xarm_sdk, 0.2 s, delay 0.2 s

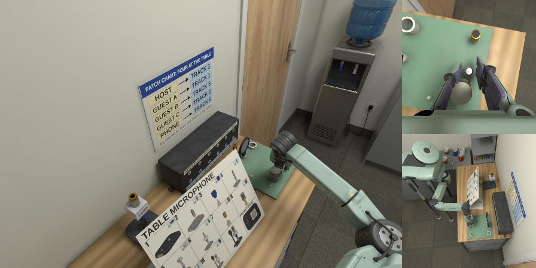R 613 -497 66, 19 -43 -88, -91 -41 0, 31. Base. Camera 266 166 828, 62 -45 -64, -62 -78 -6
arm.set_servo_cartesian([612.8, -497.4, 66.4, 179.9, -27.9, -65.8])
arm.set_gripper_position(221)
base.move(0.0, 0.0, 0.0)

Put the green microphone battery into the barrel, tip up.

arm.set_servo_cartesian([613.3, -498.7, 63.0, 179.9, -28.0, -65.9])
arm.set_gripper_position(65)
